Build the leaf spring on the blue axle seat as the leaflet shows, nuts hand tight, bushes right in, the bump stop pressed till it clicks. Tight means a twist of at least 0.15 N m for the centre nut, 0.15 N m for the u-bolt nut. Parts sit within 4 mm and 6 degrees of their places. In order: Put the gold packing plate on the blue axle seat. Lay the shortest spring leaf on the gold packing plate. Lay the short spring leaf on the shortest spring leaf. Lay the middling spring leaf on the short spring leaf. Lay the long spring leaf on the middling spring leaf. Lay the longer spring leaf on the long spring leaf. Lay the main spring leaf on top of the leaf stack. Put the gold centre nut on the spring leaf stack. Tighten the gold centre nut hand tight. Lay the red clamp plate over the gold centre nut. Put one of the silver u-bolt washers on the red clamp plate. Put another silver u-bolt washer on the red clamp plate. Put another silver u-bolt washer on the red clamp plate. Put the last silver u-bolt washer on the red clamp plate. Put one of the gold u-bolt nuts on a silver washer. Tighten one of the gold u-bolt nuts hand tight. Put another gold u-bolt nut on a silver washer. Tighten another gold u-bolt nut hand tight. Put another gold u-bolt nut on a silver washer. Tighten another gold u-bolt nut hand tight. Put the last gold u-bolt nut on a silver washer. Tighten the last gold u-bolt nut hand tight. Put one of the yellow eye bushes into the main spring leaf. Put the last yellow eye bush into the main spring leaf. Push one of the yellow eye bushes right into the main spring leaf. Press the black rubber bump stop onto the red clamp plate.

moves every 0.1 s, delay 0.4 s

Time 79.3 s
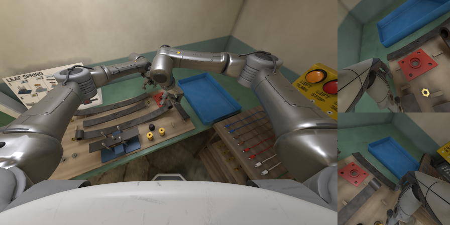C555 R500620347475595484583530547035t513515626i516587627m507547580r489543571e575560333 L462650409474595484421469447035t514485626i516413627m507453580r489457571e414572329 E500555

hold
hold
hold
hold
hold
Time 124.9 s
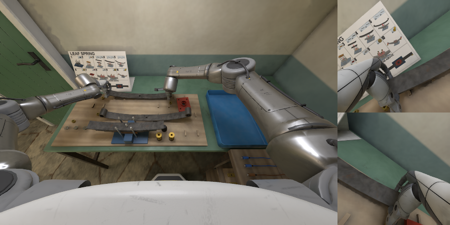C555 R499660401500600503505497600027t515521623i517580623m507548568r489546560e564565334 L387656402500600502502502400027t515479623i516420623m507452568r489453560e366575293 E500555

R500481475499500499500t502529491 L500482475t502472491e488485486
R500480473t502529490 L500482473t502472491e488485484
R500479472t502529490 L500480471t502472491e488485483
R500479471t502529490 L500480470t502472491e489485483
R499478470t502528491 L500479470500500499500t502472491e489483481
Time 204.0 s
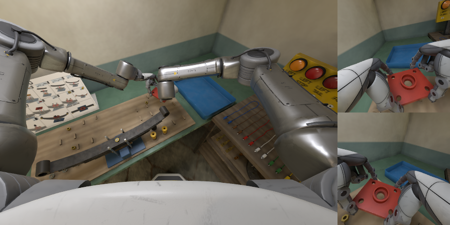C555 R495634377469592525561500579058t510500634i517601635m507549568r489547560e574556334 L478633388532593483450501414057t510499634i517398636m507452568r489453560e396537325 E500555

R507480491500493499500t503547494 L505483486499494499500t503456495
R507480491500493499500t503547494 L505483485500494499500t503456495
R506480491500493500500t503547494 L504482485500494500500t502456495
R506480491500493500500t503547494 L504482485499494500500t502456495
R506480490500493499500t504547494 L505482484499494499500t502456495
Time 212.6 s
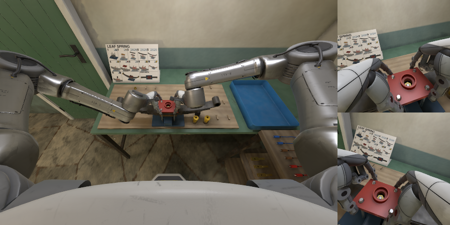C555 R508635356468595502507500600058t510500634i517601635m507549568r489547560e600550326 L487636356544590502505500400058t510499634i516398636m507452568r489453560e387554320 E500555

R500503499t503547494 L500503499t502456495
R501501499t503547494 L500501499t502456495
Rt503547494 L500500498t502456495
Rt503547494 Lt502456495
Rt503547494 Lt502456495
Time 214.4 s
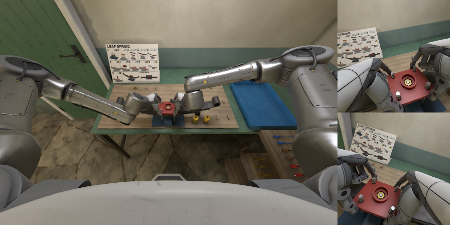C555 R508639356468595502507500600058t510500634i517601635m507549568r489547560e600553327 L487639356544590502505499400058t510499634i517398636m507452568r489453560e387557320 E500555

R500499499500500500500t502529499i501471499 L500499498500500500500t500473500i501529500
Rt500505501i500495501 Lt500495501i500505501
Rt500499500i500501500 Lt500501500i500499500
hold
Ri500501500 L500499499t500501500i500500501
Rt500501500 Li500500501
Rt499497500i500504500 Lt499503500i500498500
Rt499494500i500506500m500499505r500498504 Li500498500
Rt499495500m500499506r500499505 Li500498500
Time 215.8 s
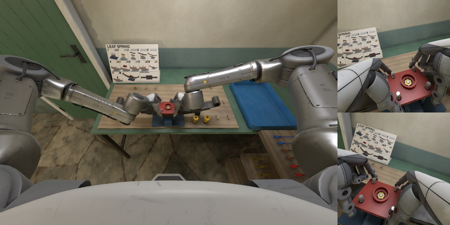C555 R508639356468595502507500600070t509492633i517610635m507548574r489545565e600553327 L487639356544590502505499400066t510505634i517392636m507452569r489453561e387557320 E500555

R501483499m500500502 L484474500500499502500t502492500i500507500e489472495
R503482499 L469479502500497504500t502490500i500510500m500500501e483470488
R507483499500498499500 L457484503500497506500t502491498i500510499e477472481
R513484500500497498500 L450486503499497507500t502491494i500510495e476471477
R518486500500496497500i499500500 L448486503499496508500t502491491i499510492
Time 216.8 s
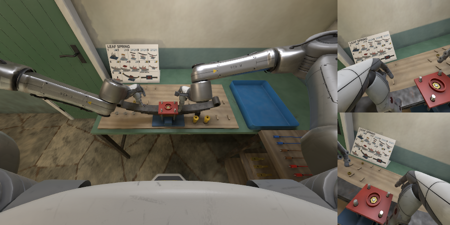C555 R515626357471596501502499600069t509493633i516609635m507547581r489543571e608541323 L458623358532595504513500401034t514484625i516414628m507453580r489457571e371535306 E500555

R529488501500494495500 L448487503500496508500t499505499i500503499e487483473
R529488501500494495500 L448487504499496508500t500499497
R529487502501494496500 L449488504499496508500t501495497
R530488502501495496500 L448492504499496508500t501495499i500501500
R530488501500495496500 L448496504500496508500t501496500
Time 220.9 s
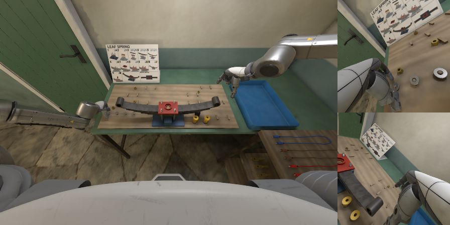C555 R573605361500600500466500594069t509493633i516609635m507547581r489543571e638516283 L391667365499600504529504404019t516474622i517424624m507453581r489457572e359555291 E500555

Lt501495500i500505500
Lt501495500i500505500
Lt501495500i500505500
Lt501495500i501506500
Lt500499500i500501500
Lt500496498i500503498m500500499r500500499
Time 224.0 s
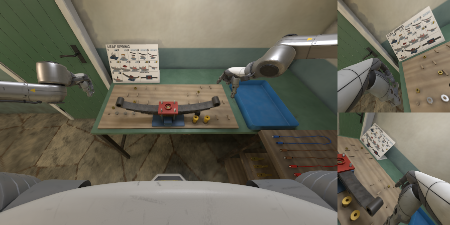C555 R573605361500600500466500594069t509493633i516609635m507547581r489543571e638516283 L392610365499600504529504404007t517465623i519433624m507451568r489453560e354520272 E500555

L550512499500497500500
L550511498500497500500e527503545
L549512498500497500500e531503546
L550511499500497500500e535505546
L550512499500497500500e536508544
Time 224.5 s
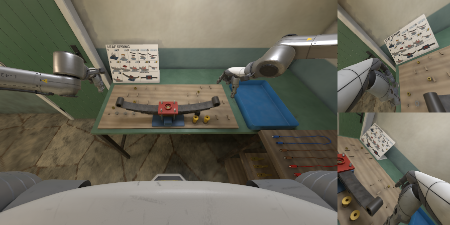C555 R573605361500600500466500594069t509493633i516609635m507547581r489543571e638516283 L414608365498600503535504406007t517465623i519433624m507451568r489453560e361519288 E500555

L550512499499497501500e540508543
L549512498500497501500e542508540
L549511498500497500500e546510537
L549511499500497500500e547511534
L549511499500497500500e548513531
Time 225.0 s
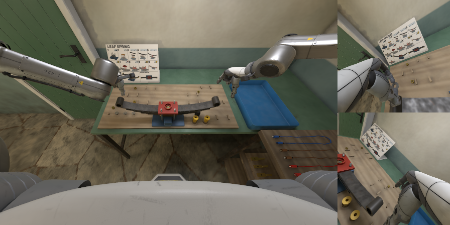C555 R573605361500600500466500594069t509493633i516609635m507547581r489543571e638516283 L440614365497600503540503408007t517465623i519433624m507451568r489453560e379521311 E500555

L549511499500497500500e548514527
L549511499500497500500e551515524
L548511498500497500500e550514520
L549511498500497500500e551514517
L548511499501497500500
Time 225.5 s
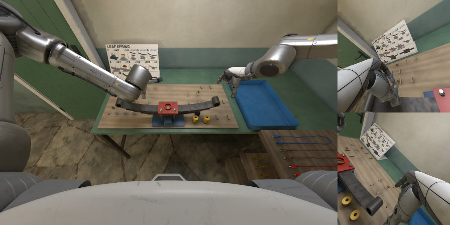C555 R573605361500600500466500594069t509493633i516609635m507547581r489543571e638516283 L466621365497600502545503411007t517465623i519433624m507451568r489453560e403526328 E500555

L548511499501497500500
L546511498500497500500
L542510498500498500500e546513504
L533507499500498500500e535511502
L523504499e526508500
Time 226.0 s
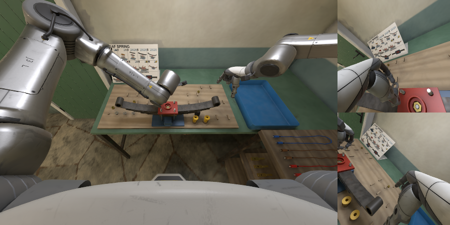C555 R573605361500600500466500594069t509493633i516609635m507547581r489543571e638516283 L492627365496600502550504414007t517465623i519433624m507451568r489453560e429534336 E500555

L511502499e512507500
Le503503500
L499498499
hold
hold
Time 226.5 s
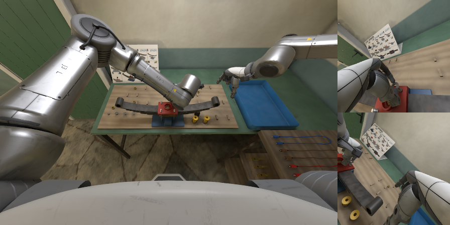C555 R572605361500600500466500594069t509493633i516609635m507547581r489543571e637516283 L507631364495600501553504415007t517465623i519433624m507451568r489453560e445539337 E500555

hold
hold
hold
hold
hold
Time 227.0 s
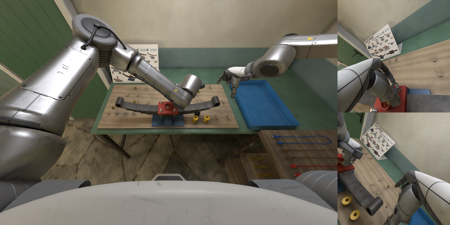C555 R572605361500600500466500594069t509493633i516609635m507547581r489543571e637516283 L508631364495600501553504415007t517465623i519433624m507451568r489453560e445539337 E500555

L498500499
hold
L498499499
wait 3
L498504498
L498509497
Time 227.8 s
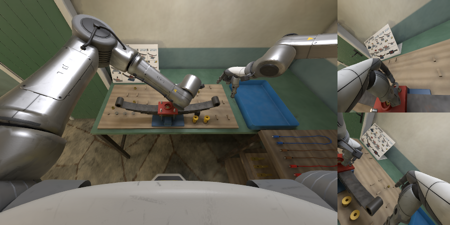C555 R572605361500600500466500594069t509493633i516609635m507547581r489543571e637516283 L507631364495600501553504415007t517465623i519433624m507451568r489453560e445539337 E500555

L498512498
L499512499
L499511499
L499508499
L499504499
hold
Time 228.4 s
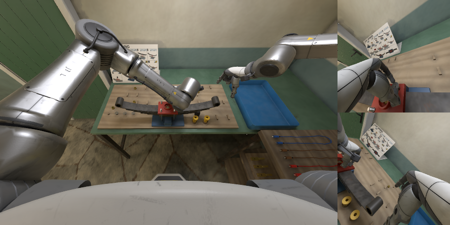C555 R572605361500600500466500594069t509493633i516609635m507547581r489543571e637516283 L507636364495600501553504415007t517465623i519433624m507451568r489453560e445543337 E500555

hold
hold
hold
Lt501496499i501505498
Lt500499500i500500501
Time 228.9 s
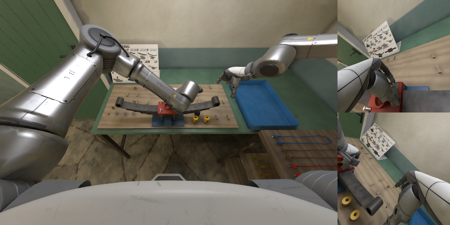C555 R572605361500600500466500594069t509493633i516609635m507547581r489543571e637516283 L507638364495600502553504415007t517465623i519433624m507451568r489453560e445545337 E500555

Lt500501500i500499500
hold
Lt500502500i500498500
Lt500502500i500498500
Lt499505500i499494500m500500501
Lt499509500i499493500m500501506r500502505
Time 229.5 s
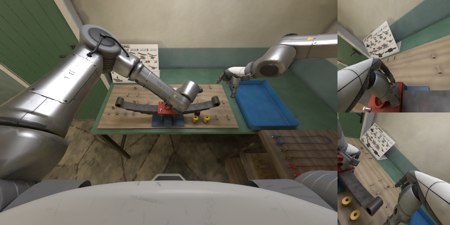C555 R572605361500600500466500594069t509493633i516609635m507547581r489543571e637516283 L507638364495600502553504415007t517466623i519433624m507451568r489453560e445545337 E500555

Lt499509499m500502508
Lt499508499i499498499m500502508r500501506
Lt499503500m500500506r500501506
Lt500499500
L498495499t500497500m500499502r500502504
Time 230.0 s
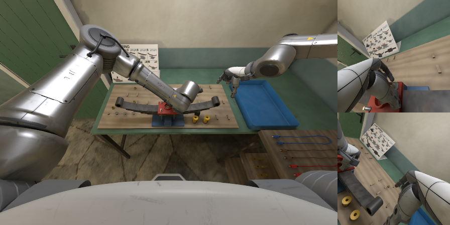C555 R572605361500600500466500594069t509493633i516609635m507547581r489543571e637516283 L507638364495600501553504415019t516474622i518425624m507453573r489455564e445545337 E500555

L498487499t501497500m500500501r500501502
L491481499m500500501e491485500
L479479499500502500500e481481499
Re498500503 L466483498500505500500e465482498
L454487499500507499500e453484496
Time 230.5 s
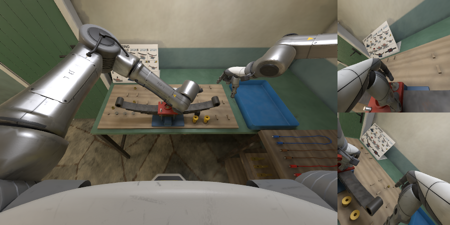C555 R572605361500600500466500594069t509493633i516609635m507547581r489543571e637516283 L507636364495600502553504415020t516475622i517425623m507453579r489457571e445544337 E500555

L447489500500508499500e446485493
L445492499500508500500e444488489
L445491499500508500500e446488485
L446491499500507500500e445488481
L446490499500507499500e444488476
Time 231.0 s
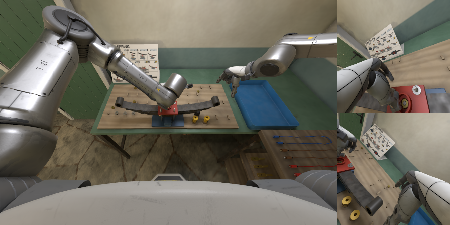C555 R572605361500600500466500594069t509493633i516609635m507547581r489543571e637515283 L489628364496600502545504411019t516474622i517425623m507453580r489457571e425534335 E500555

L445491498500508499500e444490471
L444490499500508499500e446490467
L445491499500508500500e449492464
L445491499500507500500e450493460
L445491499500507499500e455493457
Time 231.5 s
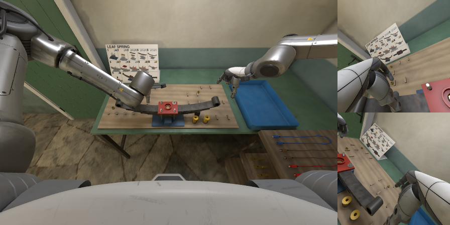C555 R573605361500600500466500594069t509493633i516609635m507547581r489543571e637515283 L461624364497600503532504405019t516474622i517425623m507453580r489457571e395527324 E500555

L445491499500508499500e459492455
L446491499500508499500e463495454
L446491499500508499500e464502451
L446492499501508500500
L451504500501507500500
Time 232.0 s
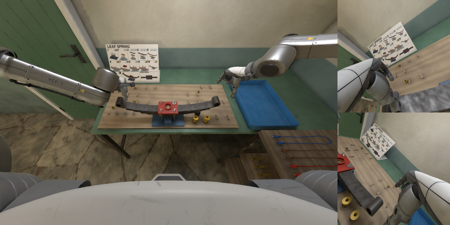C555 R573605361500600500466500594069t509493633i516609635m507547581r489543571e638515283 L433619364499600503518504402019t516474622i517425623m507453580r489457571e370523302 E500555

L463523500500505499500
L477540500500503499500
L491549500
L498553499e504532520
L501554498
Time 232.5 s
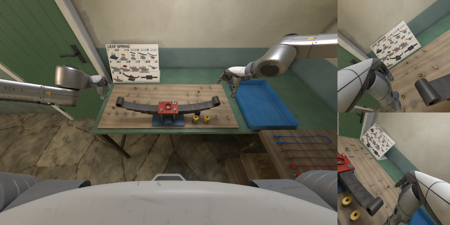C555 R573604361500600501466499594069t509493633i516609635m507547581r489543571e638515284 L408621365500600504505504400019t516474622i517425623m507453580r489457571e356525282 E500555

L502551498
L502548498
L501540499
L501530499
L501517499e505515507
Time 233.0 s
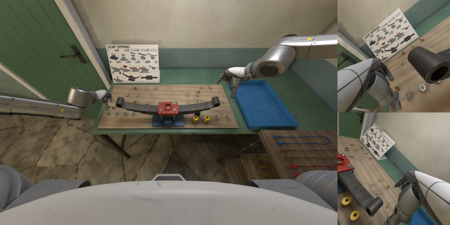C555 R573605361500600500466500594069t509493633i516609635m507547581r489543571e638515283 L405648365500600504503504400019t516474622i517425623m507453580r489457571e357542289 E500555

L501507499
hold
hold
hold
hold
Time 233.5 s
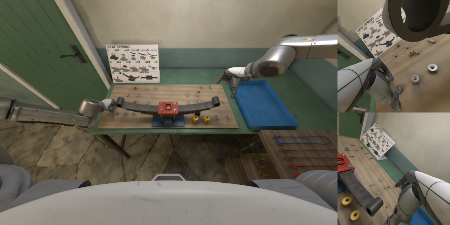C555 R573605361500600500466500594069t509493633i516609635m507547581r489543571e638516283 L405663365500600504504504400019t516474622i517425623m507453580r489457571e359553292 E500555

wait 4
L501499499
hold
hold
hold
L501504500
L501509501499500501500
L501512500
L500510500
L500506499
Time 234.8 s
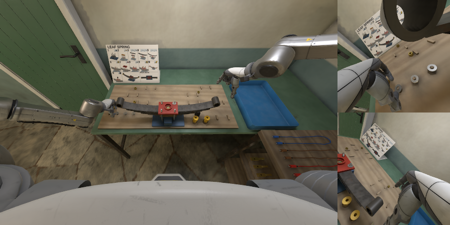C555 R573605361500600500466500594069t509493633i516609635m507547581r489543571e638516283 L405663365500600504504504400019t516474622i517425623m507453580r489457571e359554292 E500555

hold
hold
Lt500499500i500501500
Lt501496500i501505500
hold
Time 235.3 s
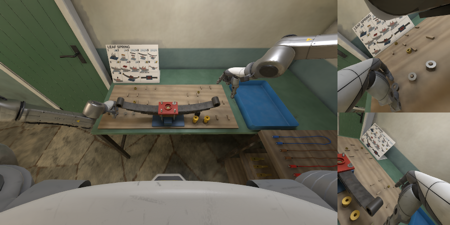C555 R573605361500600500466500594069t509493633i516609635m507547581r489543571e638516283 L406668365499600503504503400019t516474622i517425623m507453580r489457571e360557294 E500555

Lt501496500i501505500
Lt500496500i500505500
Lt501496500
Lt500496500i500505500
Lt501496500i501505500
Lt500500501i500501500
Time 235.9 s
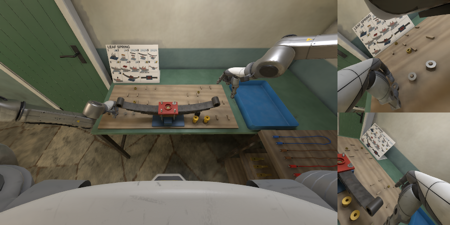C555 R573605361500600500466500594069t509493633i516609635m507547581r489543571e638516283 L406668365499600503504503400012t516470622i518430623m507453580r489457571e360557294 E500555

Lt500497499i500503498m500500499r500500499
Lt501494498i501506497m500500496r500500497
Lt501492497i502507496
Lt500492498i501507497m500500497r500500497
Lt501491497i501508496m500500497r500500497
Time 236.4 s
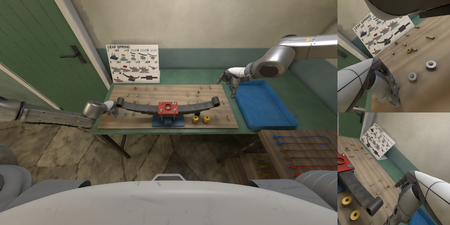C555 R573605361500600500466500594069t509493633i516609635m507547581r489543571e638516283 L406667365499600503504503400007t517467623i518433624m507453580r489457571e360557294 E500555

Lt501491498i501508497m500500497r500500497
Lt501491497m500500497r500500497
Lt501491497m500500497r500499497
L500498499
L500492499t501492497m500500497r500499497
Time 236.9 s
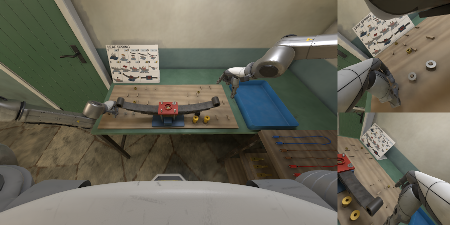C555 R573605361500600500466500594069t509493633i516609635m507547581r489543571e638516283 L406668365499600503504503400007t517467622i518433624m507453575r489457567e360557294 E500555

L500485499
L501480499t501492497m500499497r500499498
L501477499
L500470499e497477497
L500461499t501492498i501509496r500499499e498470496
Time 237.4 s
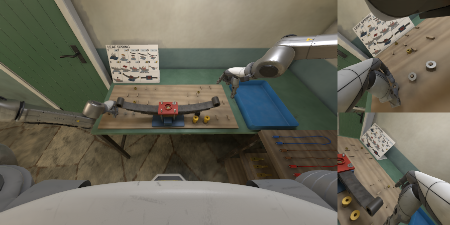C555 R573605361500600500466500594069t509493633i516609635m507547581r489543571e638516283 L406666365499600503504503400007t517466622i518433624m507453570r489455562e360555293 E500555

L500454499e497464493
L500451499e498465491
L500450499e498465489
L501450499e499467488
L503449499e500469488
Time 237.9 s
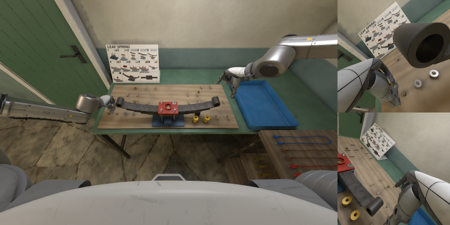C555 R573605361500600500466500594069t509493633i516609635m507547581r489543571e638515283 L406650365500600504504504400008t517466622i518433624m507452568r489454560e358541290 E500555

L508452498e501474490
L522464496e506481502
L536479494e512488516
L546493493t500493498i501506498
L549501492t500496499i501503500
